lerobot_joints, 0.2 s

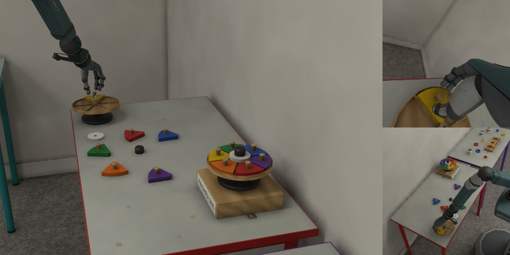R joints -48 50 101 -8 0, 450 458 104, 0 0 -100, 67 75 0, 38, tips 15 21 124, 23 73 125, 7 74 125. Torso joints 678. Base. Camera 471 -1396 761, 18 89 -41, 98 -19 0
{"j1.pos": -48.2, "j2.pos": 49.5, "j3.pos": 101.4, "j4.pos": -8.0, "j5.pos": -0.1, "grip.pos": 39, "thumb_x.pos": 15.2, "thumb_y.pos": 20.7, "thumb_z.pos": 123.9, "index_x.pos": 23.4, "index_y.pos": 72.8, "index_z.pos": 125.3, "middle_x.pos": 6.6, "middle_y.pos": 73.8, "middle_z.pos": 125.0, "t1.pos": 678.2, "forward.pos": 0.0, "left.pos": 0.0, "turn_left.pos": 0.0}

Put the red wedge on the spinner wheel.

{"j1.pos": -46.6, "j2.pos": 46.0, "j3.pos": 103.6, "j4.pos": -6.8, "j5.pos": 0.0, "grip.pos": 39, "thumb_x.pos": 15.3, "thumb_y.pos": 20.5, "thumb_z.pos": 123.9, "index_x.pos": 23.2, "index_y.pos": 73.3, "index_z.pos": 125.2, "middle_x.pos": 6.2, "middle_y.pos": 74.2, "middle_z.pos": 124.9, "t1.pos": 678.2, "forward.pos": 0.0, "left.pos": 0.0, "turn_left.pos": 0.0}
